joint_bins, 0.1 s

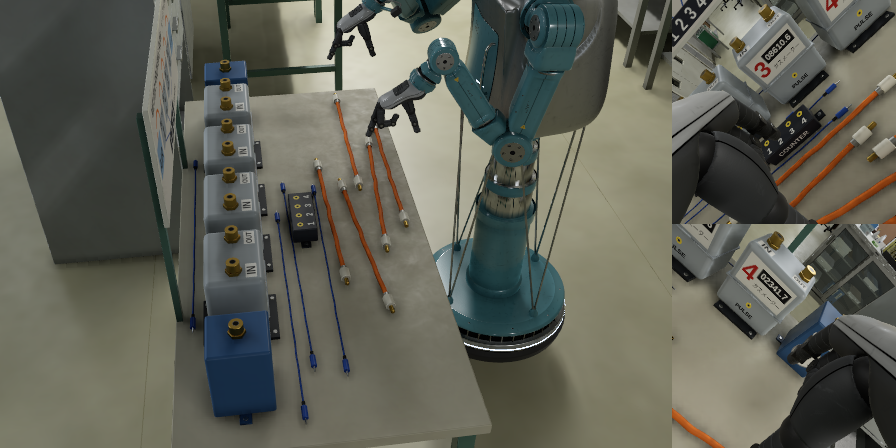R joints 30 31 -25 135 22 -107 41, 429 -199 247, 0 0 -100, 100 0 0, 72, tips 15 -12 123, 16 105 124, 6 44 74. L joints 9 -2 -18 141 -13 -109 10, 382 151 217, 0 0 -100, -100 0 0, 72, tips 15 12 123, 16 -106 124, 6 -44 74. Torso joints 339. Base. Camera 726 1684 1204, -10 -77 -63, -99 14 -1

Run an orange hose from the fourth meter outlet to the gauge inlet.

123 131 115 131 112 127 129 183 128 130 129 127 126 128 128 128 128 125 142 120 127 125 132 135 183 128 126 129 127 130 128 128 128 128 129 128 128 128
